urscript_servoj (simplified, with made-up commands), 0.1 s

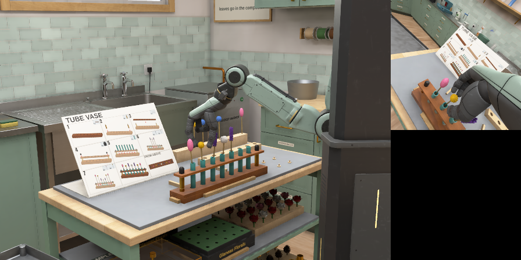R joints -72 2 120 -2 -87 9, 211 463 191, -7 -1 -100, 43 90 -3, 33, tips 19 30 149, 31 82 150, 8 82 150, -13 49 80. Torso joints 812. Base. Camera -1382 484 592, 98 0 -22, 0 -100 -1
servoj([-1.2624, 0.0399, 2.1001, -0.0360, -1.5266, 0.1514])
rq_move(181)
set_thumb([0.019, 0.030, 0.149])
set_index([0.031, 0.082, 0.150])
set_middle([0.008, 0.082, 0.150])
set_ring([-0.013, 0.049, 0.080])
set_torso([0.812])
set_base([0.000, 0.000, 0.0000])

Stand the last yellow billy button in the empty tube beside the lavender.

servoj([-1.2543, 0.0818, 2.1524, -0.0314, -1.6215, 0.1414])
set_index([0.031, 0.083, 0.150])
set_base([0.000, 0.000, 0.0001])
